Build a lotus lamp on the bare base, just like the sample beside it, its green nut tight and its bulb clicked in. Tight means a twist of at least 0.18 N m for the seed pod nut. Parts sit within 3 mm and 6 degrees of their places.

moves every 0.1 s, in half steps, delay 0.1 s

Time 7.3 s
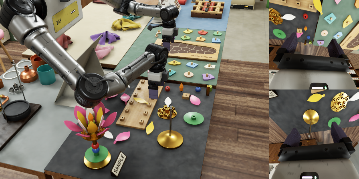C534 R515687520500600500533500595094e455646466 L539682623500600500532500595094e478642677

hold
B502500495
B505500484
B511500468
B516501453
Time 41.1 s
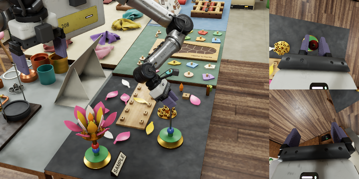C534 R440586407500600500569500573094e366570420 L533693505565572478468500405030e546639581

L500510500
hold
hold
hold
L500526500
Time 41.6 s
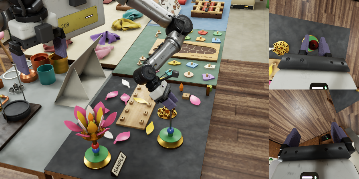C534 R440586407500600500569500573094e366570420 L533695505566572478468500405030e546640581

L500556500e488516496
L500576500
L502582498
L502584500
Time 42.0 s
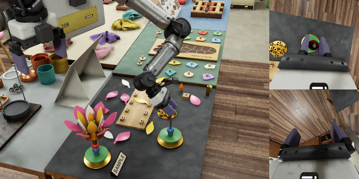C534 R440586407500600500569500573094e366570420 L533707505566572478469500405030e542645579

L502576500
L502558500
L502542500
L502522500
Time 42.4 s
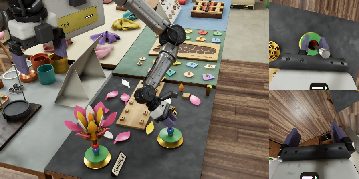C534 R440586407500600500569500573094e366570420 L533722505566572478468500405030e537651578

hold
hold
L502500500500500502513
hold
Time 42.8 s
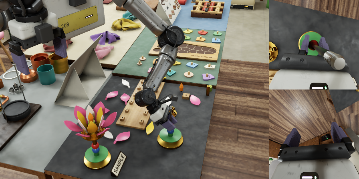C534 R440586407500600500569500573094e366570420 L533724505565573478468500405030e536651578

L502500500500500500500
hold
hold
hold
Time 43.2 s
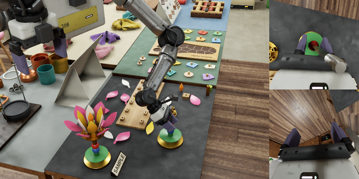C534 R441586407500600500569500573094e366570420 L533724505565573478468500405043e536651578

hold
hold
L482482505
L464462511
L455450516
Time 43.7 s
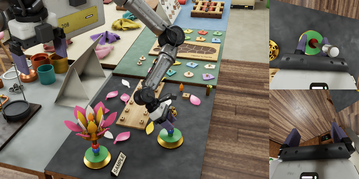C534 R440586407500600500569500573094e366570420 L529720506565573478468500405043e537650579

L455446520
L467448533502500504500
L484454549504500508500e527476537
L517468575506498512500
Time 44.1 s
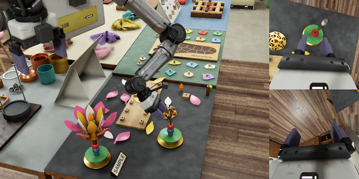C534 R440586407500600500569500573094e366570420 L522709513563575479468500405043e540648584

L547482590507498518500
L567496596507500522500
L575504597507500522500
L579510595509500522500
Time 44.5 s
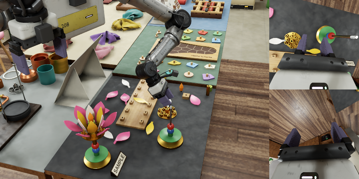C534 R441586407500600500569500573094e366570420 L534707533551584483469500405043e548636606

L579514593509500524500
L581516589507500524500
L583518589507500522500
L583520587507500522500
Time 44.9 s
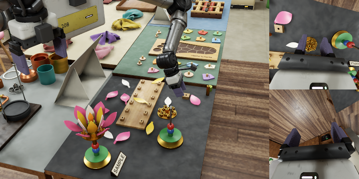C534 R441586407500600500569500573094e366570420 L552710553535593488468500405043e550623625

L583522587507500524500e502448544
L585524585509500522500e501460532
L585526585509500522500e499472522
L583530585507500524500
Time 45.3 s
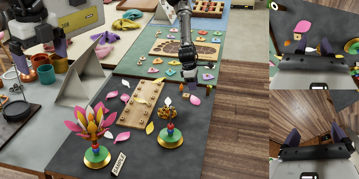C534 R441586407500600500569500573094e366570420 L570716572518598494468500405043e550614633

L583530583507500522500
L575532575507500520500
L566534564507500518500
L548536548
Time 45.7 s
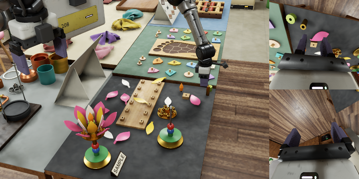C534 R441586407500600500569500573094e366570420 L587723589502600499469500405043e551616631

L529534529502500504500
L511522514
hold
hold
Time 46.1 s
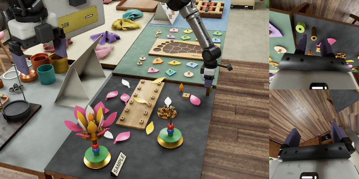C534 R440586407500600500569500573094e366570420 L590728593500600500469500405043e551619628

hold
L500514500500500502494
L502528500
L500532498500502500500
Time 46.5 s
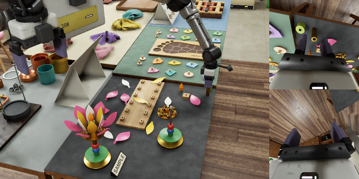C534 R441586407500600500569500573094e366570420 L591731593499600500469500405043e550622627

L500526500
L500514500
hold
hold
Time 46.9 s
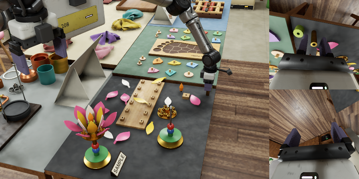C534 R440586407500600500569500573094e366570420 L591734593500600500468500405037e550625625

hold
hold
L500500502500500500476
hold
L500500500
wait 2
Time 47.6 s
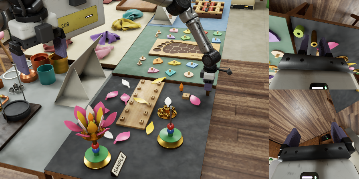C534 R440586407500600500569500573094e366570420 L591734593500600500468500405023e550625625

hold
hold
hold
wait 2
L498474496
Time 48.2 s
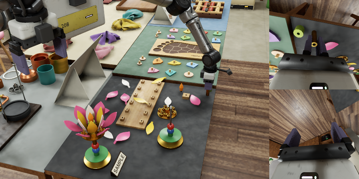C534 R440586407500600500569500573094e366570420 L591734593500600500468500405017e550625625

L492448488
L477434467
L458434440e511454514
L445436422
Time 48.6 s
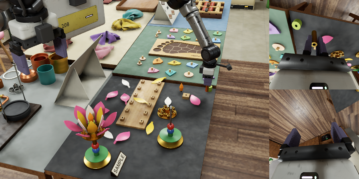C534 R440586407500600500569500573094e366570420 L586722586500600500468500405017e551615630

L439434414
L437438412
L435442408
L435442406
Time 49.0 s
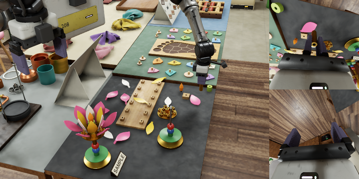C534 R440586407500600500569500573094e366570420 L572708567500600500468500405017e553611628

L435442406e518490457
L433446406e518494447
L435448406
L433448406
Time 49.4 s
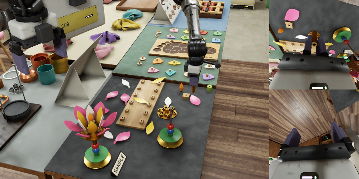C534 R441586407500600500569500573094e366570420 L558696546500600500468500405017e557610618

L433448408
L433450406
L431454405
L433456406e505496402
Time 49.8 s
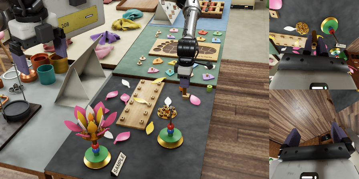C534 R441586407500600500569500573094e366570420 L544685525500600500468500405017e559611601

L435462408
L445474420
L454488436
L473512461
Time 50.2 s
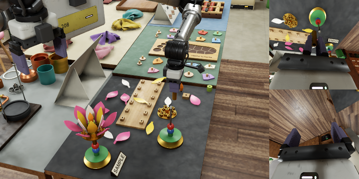C534 R440586407500600500569500573094e366570420 L531679508500600500468500405017e559612582

L489528482
L496522496
L498508500
hold
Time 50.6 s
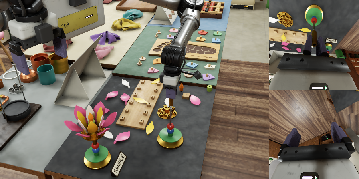C534 R441586407500600500569500573094e366570420 L530683505500600500468500405017e557614579

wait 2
L500502500
L500506500
L500508500
L500510500
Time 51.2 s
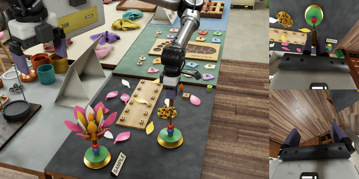C534 R440586407500600500569500573094e366570420 L530684506500600500468500405017e557615579

L500510500
L500512500
L500510500
hold
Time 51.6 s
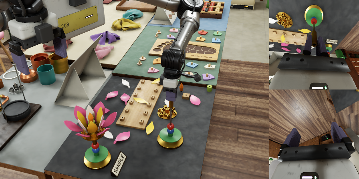C534 R440586407500600500569500573094e366570420 L530687506500600500468500405017e557616579

hold
hold
L500520500
L500544500
L498562500
